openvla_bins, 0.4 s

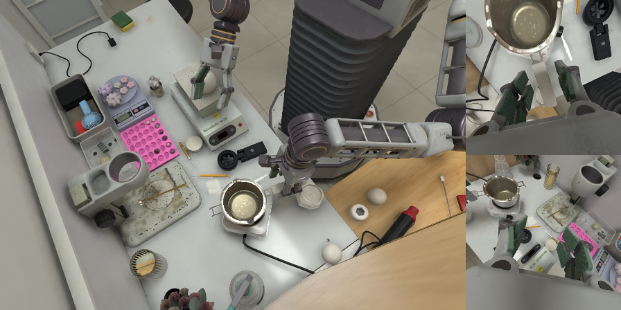R -62 -155 800, -24 89 38, -90 -35 25, 67. L 134 75 788, -8 48 87, -31 -85 44, 52. Camera 1659, -9 -43 -90

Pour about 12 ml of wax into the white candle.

128 128 128 128 128 128 154 126 134 139 129 133 125 119
